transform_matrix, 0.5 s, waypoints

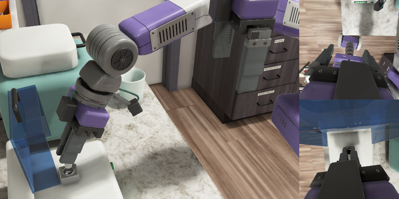R 699 23 145, 44 13 -89, 28 -96 0, 13. L 421 83 348, 0 0 -100, 0 -100 0, 94. Camera 636 520 607, -15 -81 -57, -98 18 2
right matrix: 0.854 0.284 0.436 0.699 0.253 -0.959 0.130 0.023 0.455 -0.001 -0.891 0.145; gripper: 0.013
left matrix: 1.000 0.001 0.001 0.421 0.001 -1.000 0.000 0.083 0.001 0.000 -1.000 0.348; gripper: 0.094

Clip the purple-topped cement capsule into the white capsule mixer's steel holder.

right matrix: 0.854 0.283 0.438 0.701 0.252 -0.959 0.129 0.022 0.456 0.000 -0.890 0.136; gripper: 0.000
left matrix: 1.000 0.001 0.000 0.421 0.001 -1.000 0.000 0.083 0.000 0.000 -1.000 0.348
